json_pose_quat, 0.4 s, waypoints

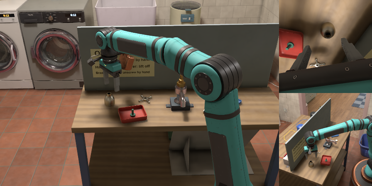R 752 193 951, 0 0 -100, 98 21 0, 74. Camera -413 582 1646, 78 -35 -52, -42 -91 -2
{"arm": {"position": [0.752, 0.193, 0.951], "rotation": [0.001, 0.627, 0.779, -0.002], "gripper": 0.074}}

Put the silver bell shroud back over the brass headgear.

{"arm": {"position": [0.760, 0.208, 0.937], "rotation": [0.001, 0.608, 0.794, -0.001]}}
